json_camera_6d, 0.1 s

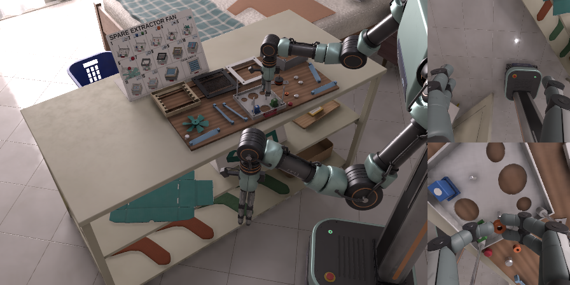R 229 -219 1824, 2 69 72, 2 -72 69, 8, tips 0 -14 129, 12 10 131, -12 11 130. L 103 172 1259, 2 70 71, 20 -70 68, 126, tips 0 75 145, 12 -74 147, -12 -74 147. Base. Camera 1214, -2 -70 -71
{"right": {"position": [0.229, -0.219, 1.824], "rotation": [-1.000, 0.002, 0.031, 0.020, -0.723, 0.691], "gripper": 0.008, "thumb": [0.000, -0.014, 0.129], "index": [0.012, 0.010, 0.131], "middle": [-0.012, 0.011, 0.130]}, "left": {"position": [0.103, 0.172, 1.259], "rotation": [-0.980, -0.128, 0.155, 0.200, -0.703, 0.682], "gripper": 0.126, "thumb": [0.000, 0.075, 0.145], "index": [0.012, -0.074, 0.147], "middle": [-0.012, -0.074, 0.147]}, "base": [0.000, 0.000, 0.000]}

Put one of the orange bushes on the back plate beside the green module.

{"right": {"position": [0.231, -0.207, 1.837], "rotation": [-0.999, -0.009, 0.037, 0.032, -0.724, 0.689], "gripper": 0.000, "thumb": [0.000, -0.012, 0.127], "index": [0.012, 0.007, 0.130], "middle": [-0.012, 0.008, 0.129]}, "left": {"position": [0.104, 0.172, 1.259], "rotation": [-0.979, -0.128, 0.155, 0.200, -0.703, 0.682], "gripper": 0.126, "thumb": [0.000, 0.075, 0.145], "index": [0.012, -0.074, 0.147], "middle": [-0.012, -0.074, 0.147]}, "base": [0.000, 0.000, 0.000]}
